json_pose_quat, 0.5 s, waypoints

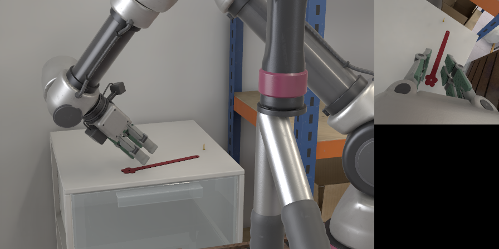R 713 223 46, 27 -65 -71, -93 -36 -2, 34. Camera -543 482 503, 92 -27 -30, -28 -96 0
{"arm": {"position": [0.713, 0.223, 0.046], "rotation": [0.208, 0.762, -0.525, 0.317], "gripper": 0.034}}

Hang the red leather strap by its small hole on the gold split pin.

{"arm": {"position": [0.710, 0.223, 0.028], "rotation": [0.228, 0.731, -0.567, 0.304]}}
